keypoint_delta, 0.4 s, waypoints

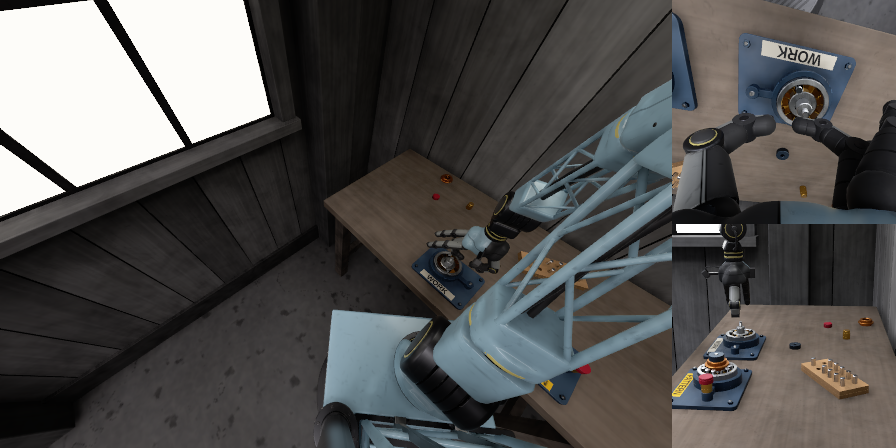R 451 707 349, 0 100 0, -74 0 67, 19, tips 0 -22 157, 30 124 157, 0 20 160, -30 124 157. Base. Camera 1689, 0 81 59, 100 0 0

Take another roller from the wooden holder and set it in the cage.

R668501505493501497509501499t500499500i500499501m500500500r500500500
